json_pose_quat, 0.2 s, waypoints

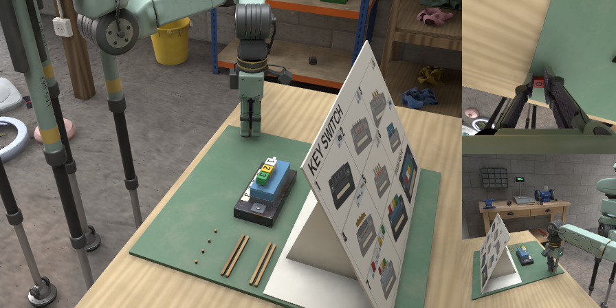R 592 -20 34, 0 0 -100, 31 -95 0, 18. Base. Camera 917 -904 642, -31 74 -59, 92 39 -1
{"arm": {"position": [0.592, -0.020, 0.034], "rotation": [0.000, 0.987, 0.159, 0.000], "gripper": 0.018}, "base": [0.000, 0.000, 0.000]}

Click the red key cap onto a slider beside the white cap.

{"arm": {"position": [0.593, -0.022, 0.050], "rotation": [0.000, 0.986, 0.168, 0.000], "gripper": 0.000}}
